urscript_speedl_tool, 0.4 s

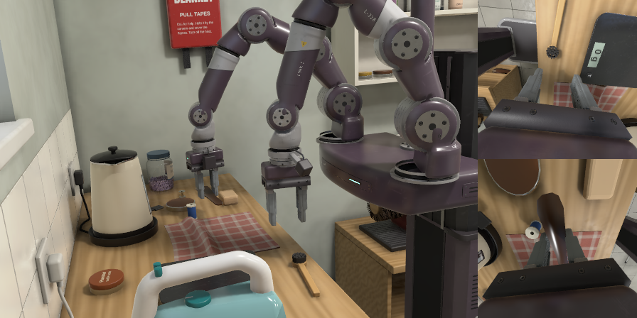R -115 406 1242, 1 100 1, 91 -1 40, 31. L 79 373 935, -1 100 0, -99 -1 -16, 54. Base. Camera 478, -2 25 97, 100 7 0

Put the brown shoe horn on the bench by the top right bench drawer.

speedl(in_tool([-0.221, -0.037, 0.003, -0.02, 0.01, 0.25]), a=5) # right
rq_move(255) # right
speedl(in_tool([0.001, 0.000, 0.000, 0.00, 0.00, 0.00]), a=5) # left
rq_move(109) # left
set_base([0.000, 0.000, 0.000])
